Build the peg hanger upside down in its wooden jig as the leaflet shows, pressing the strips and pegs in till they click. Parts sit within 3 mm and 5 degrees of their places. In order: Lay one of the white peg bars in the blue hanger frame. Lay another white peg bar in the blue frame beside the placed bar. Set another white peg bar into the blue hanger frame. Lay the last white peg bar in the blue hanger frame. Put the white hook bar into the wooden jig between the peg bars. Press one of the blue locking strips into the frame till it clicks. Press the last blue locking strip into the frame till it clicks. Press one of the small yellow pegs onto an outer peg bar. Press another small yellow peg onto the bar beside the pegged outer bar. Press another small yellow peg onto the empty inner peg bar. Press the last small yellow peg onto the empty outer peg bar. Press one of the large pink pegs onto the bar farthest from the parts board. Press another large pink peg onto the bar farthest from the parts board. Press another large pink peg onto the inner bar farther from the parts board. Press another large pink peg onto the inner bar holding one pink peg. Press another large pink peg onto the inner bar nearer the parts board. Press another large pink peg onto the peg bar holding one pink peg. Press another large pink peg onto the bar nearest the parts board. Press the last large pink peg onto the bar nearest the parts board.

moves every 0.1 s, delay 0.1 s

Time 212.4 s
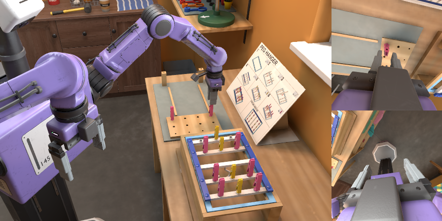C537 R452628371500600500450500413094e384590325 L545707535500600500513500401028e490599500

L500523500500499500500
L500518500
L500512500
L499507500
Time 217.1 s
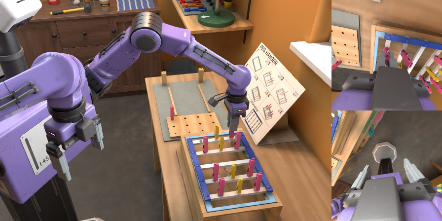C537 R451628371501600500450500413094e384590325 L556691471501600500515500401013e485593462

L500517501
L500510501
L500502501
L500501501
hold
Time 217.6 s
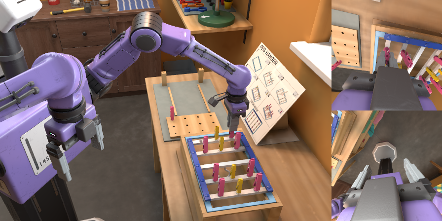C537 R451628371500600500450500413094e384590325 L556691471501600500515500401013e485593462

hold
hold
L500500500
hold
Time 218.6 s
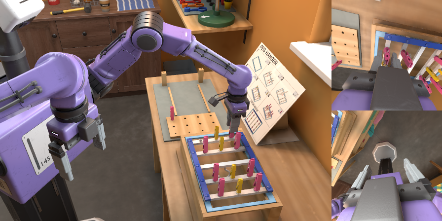C537 R452628371500600500450500413094e384590325 L556691471500600500515500401028e484592463

L500487500
L498475502
L494467506
L483469516
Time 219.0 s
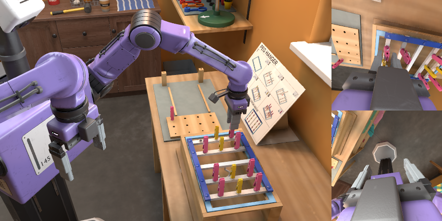C537 R452628371500600500450500413094e384590325 L555687471500600500515500401028e483591463

L472477527
L462491538
L456503545e476481514
L452513548
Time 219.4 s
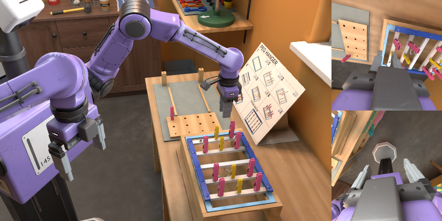C537 R452628371500600500450500413094e384590325 L547680480501600500515500401028e476584466

L450519548
L450521548500501501500
L450522548
L450522549
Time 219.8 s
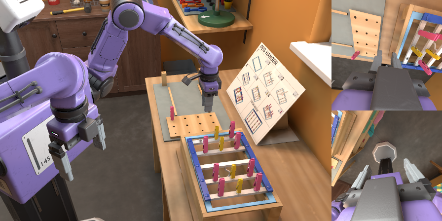C537 R452628371500600500450500413094e384590325 L530686498500600500515500401028e469579475

L450522549e494496515
L450523548e500500507
L451522548e506503503
L453522546501500500500e507504510
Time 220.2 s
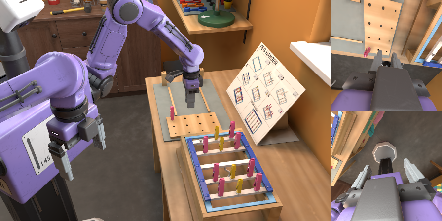C537 R452628371500600500450500413094e384590325 L515693514500600499514499401028e468578479

L456522543e509505514
L462522537e509506519
L470521530e508506520
L481518519
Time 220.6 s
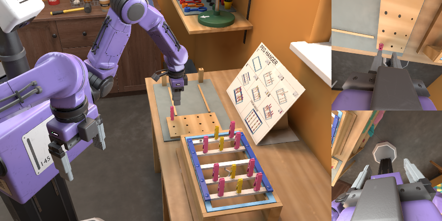C537 R452628371500600500450500413094e384590325 L504699525500600499514499401028e470579483

L490515510
hold
hold
hold
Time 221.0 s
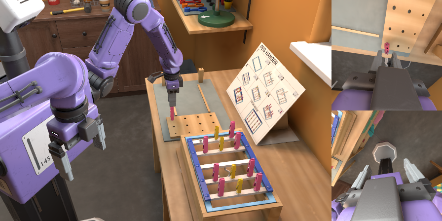C537 R452628371500600500450500413094e384590325 L500704529500600500514500401028e472581488

L499501500
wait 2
L500504500
L500509499
L500517499
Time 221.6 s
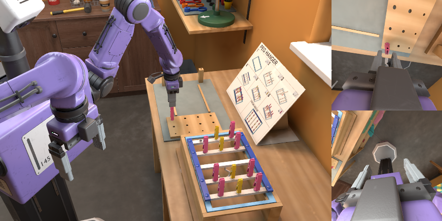C537 R452628371500600500450500413094e384590325 L500704529500600500514500401028e472581489

L500523499
L500525500
L500523500
L500517500
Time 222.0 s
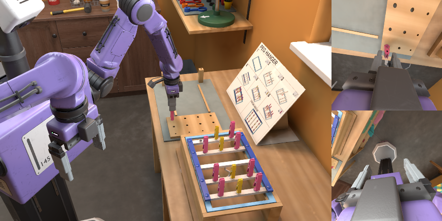C537 R452628371500600500450500413094e384590325 L500711529500600500514500401028e475584493

L500512500
hold
hold
hold
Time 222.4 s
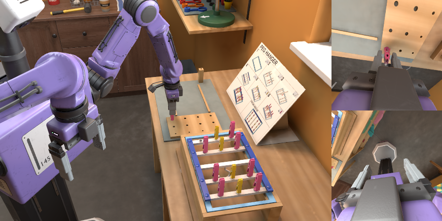C537 R452628371500600500450500413094e384590325 L500715529500600500514500401028e477586496

L500500500500500500472
hold
hold
hold
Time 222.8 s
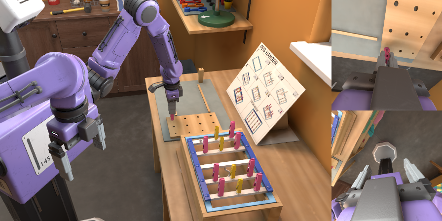C537 R452628371500600500450500413094e384590325 L500716529500600500514500401013e478587496

L500499500
L500493500
L501486498
L505477489
L510471477
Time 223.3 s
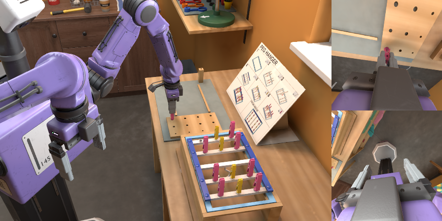C537 R452628371500600500450500413094e384590325 L501713529500600500514500401013e476585493

L517466461
L522465449
L526466441
L527467438e481493443
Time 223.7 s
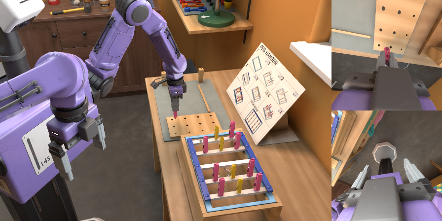C537 R452628371500600500450500413094e384590325 L506703517500600501514501401013e470580477

L528469436e480496446
L529469435e479499451
L529471434e479501457
L529472434499499500500e480503462
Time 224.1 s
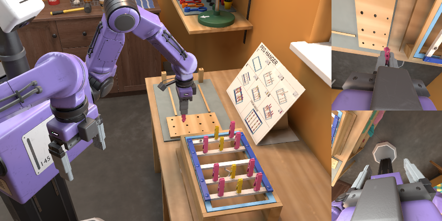C537 R452628371500600500450500413094e384590325 L513694499500600501514501401013e465579464

L529475435e484505467
L528479438e489507472
L525487445
L521496454
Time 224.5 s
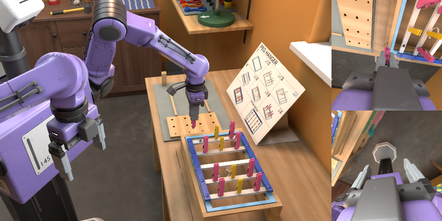C537 R452628371500600500450500413094e384590325 L522686479500600501515501401013e460580453

L514504469
L508509483
hold
L501505498
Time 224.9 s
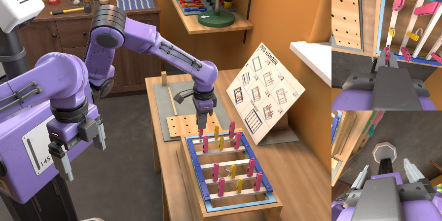C537 R452628371500600500450500413094e384590325 L527685467500600501515501401013e460583448

hold
hold
hold
L500501500
L500503500
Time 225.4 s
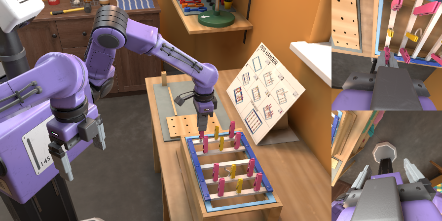C537 R452628371500600500450500413094e384590325 L527687467500600500515500401013e461583448

L500506500
L500509500
L500511500
L500511500
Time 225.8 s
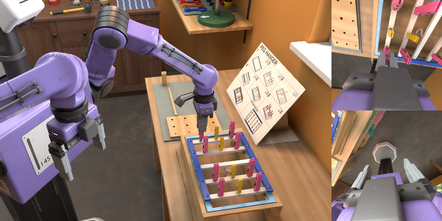C537 R452628371500600500450500413094e384590325 L527688467500600500515500401013e462583448

L500512500
L500512500
L500513500
L500516500
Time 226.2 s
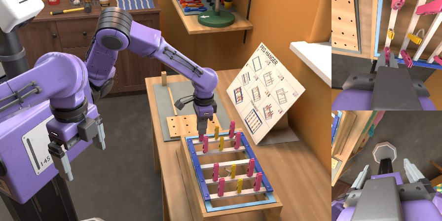C537 R452628371500600500450500413094e384590325 L527691467500600500515500401013e464584448

L500518500
L500518500
L500519500
L500517500
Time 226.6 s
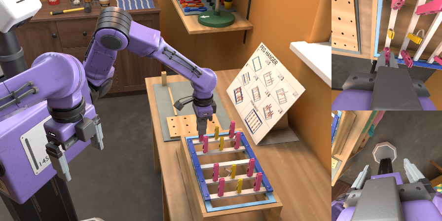C537 R451628371501600500450501413094e384590325 L527691467501600500515500401013e464584449

L500510500
L500503500
L500501500
hold
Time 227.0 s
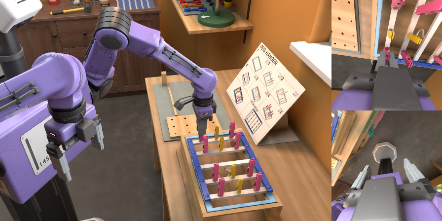C537 R451628371500600500450500413094e384590325 L527691467501600500515500401013e464584449

hold
hold
hold
hold
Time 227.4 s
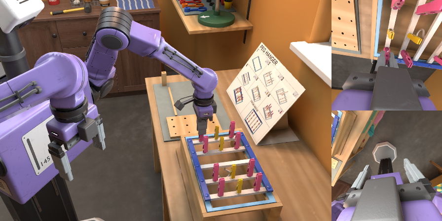C537 R452628371500600500450500413094e384590325 L527691467500600500515500401013e463584449

L500501500500500500515
hold
hold
hold
L500497500
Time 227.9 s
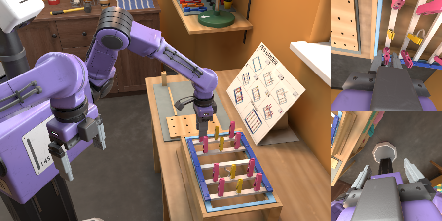C537 R452628371500600500450500413094e384590325 L527691467500600500515500401028e463584449

L500492500e496500496
L500482500
L500471500
L500458500
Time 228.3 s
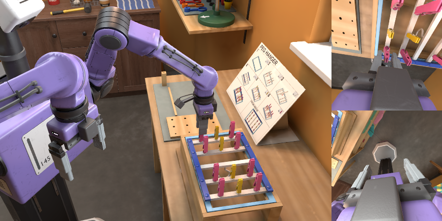C537 R452628371500600500450500413094e384590325 L527687467500600500515500401028e461583448

L500447500
L499442501
L499443501
L499449501e480493503
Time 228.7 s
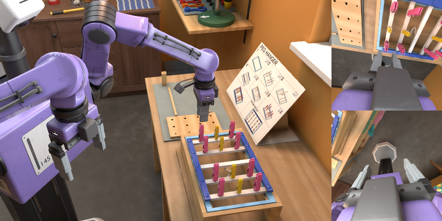C537 R452628371500600500450500413094e384590325 L527672467501600500515500401028e454580449

L500458500
L500468500
L500477500
L500486500
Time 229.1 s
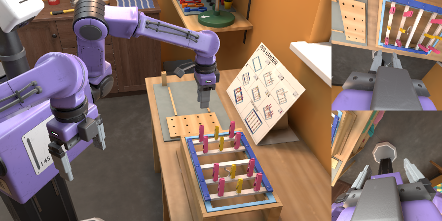C537 R452628371500600500450500413094e384590325 L527658467500600500515500401028e448578451

L500492500
hold
hold
hold
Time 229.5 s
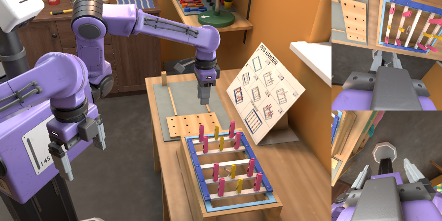C537 R452628371500600500450500413094e384590325 L527656467500600500515500401028e448578451

hold
hold
hold
hold
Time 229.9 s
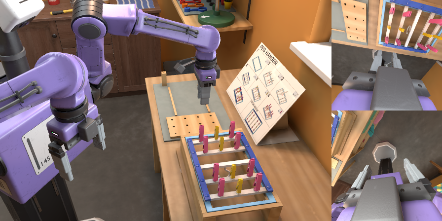C537 R452628371500600500450500413094e384590325 L527656467500600500515500401028e448578451

hold
hold
hold
hold
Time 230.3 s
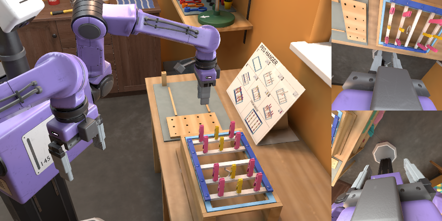C537 R452628371500600500450500413094e384590325 L527656467500600500515500401028e448578451

done
